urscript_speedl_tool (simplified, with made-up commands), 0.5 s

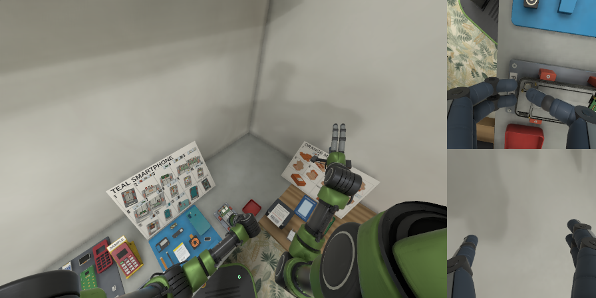R 469 433 457, 34 -20 92, -33 -94 -8, 126, tips 0 -75 146, 12 74 147, -12 74 147. L 72 916 232, 5 100 -6, -71 8 70, 11, tips 0 15 130, 12 -14 130, -12 -13 130. Base. Camera 1707, 0 73 68, 100 0 0

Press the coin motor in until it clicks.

right: speedl(in_tool([0.001, 0.001, 0.000, 0.00, 0.00, 0.00]), a=5)
right: rq_move(0)
right: set_thumb([0.000, 0.000, 0.000])
right: set_index([0.000, 0.000, 0.000])
right: set_middle([0.000, 0.000, 0.000])
left: speedl(in_tool([0.000, 0.002, 0.025, 0.03, -0.01, 0.00]), a=5)
left: rq_move(233)
left: set_thumb([0.000, 0.000, 0.000])
left: set_index([0.000, 0.000, 0.000])
left: set_middle([0.000, 0.000, 0.000])
set_base([0.000, 0.000, 0.000])
